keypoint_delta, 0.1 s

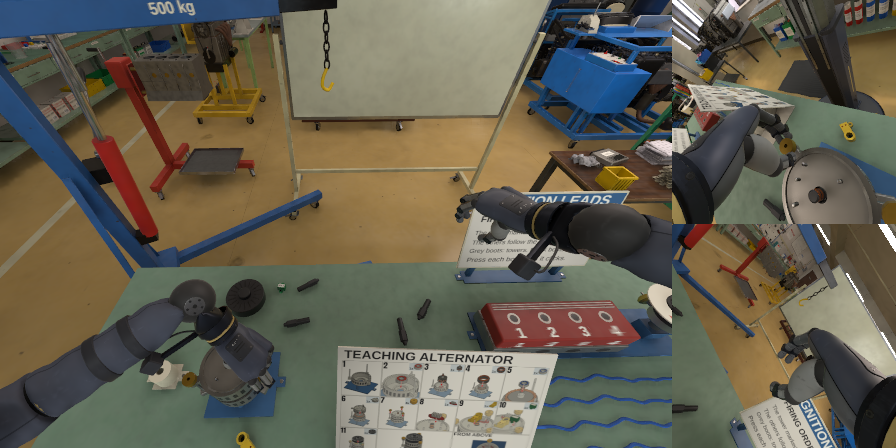R 285 400 380, 5 92 40, -54 -31 78, 39, tips 15 20 124, 24 74 126, 6 74 126, -10 40 66, -21 39 60. L -171 623 158, 0 100 0, -83 0 55, 19, tips 15 -29 124, 24 -63 125, 6 -62 125, -10 -42 56, -22 -42 51. Base. Camera 1603, 0 72 70, 100 0 0

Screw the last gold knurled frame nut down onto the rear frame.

R500500500497499504502501497t500500500i500500500m500501500r500500500l500500500 L500501500504500497496500503t501500500i500501500m500501500r500500500l501501501 B500500500
